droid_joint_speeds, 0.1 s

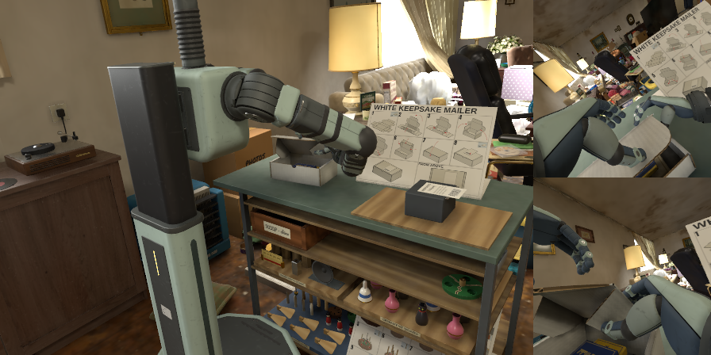R joints 57 33 81 70 -30 -22 -47, 579 -14 845, 1 96 -28, 91 11 40, 30, tips 12 11 105, 18 48 106, 3 60 105, -10 67 102. L joints 92 27 86 114 64 46 -5, 520 7 918, 19 -32 -93, -98 -5 -18, 56, tips 13 -5 104, 18 -74 105, 4 -74 105, -11 -74 102. Torso joints 699. Base. Camera -615 -872 1283, 67 65 -35, 67 -74 -9

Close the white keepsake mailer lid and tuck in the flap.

[0.00, 0.00, 0.00, 0.00, 0.00, 0.00, 0.00, 0.95, 0.015, 0.130, -0.040, -0.004, -0.066, -0.032, 0.000, -0.041, -0.015, 0.005, -0.024, -0.006, 0.00, 0.00, 0.00, 0.00, 0.00, 0.00, 0.00, 0.30, 0.000, 0.000, 0.000, 0.000, 0.000, 0.000, 0.000, 0.000, 0.000, 0.000, 0.000, 0.000, 0.000, 0.000, 0.000, 0.00]
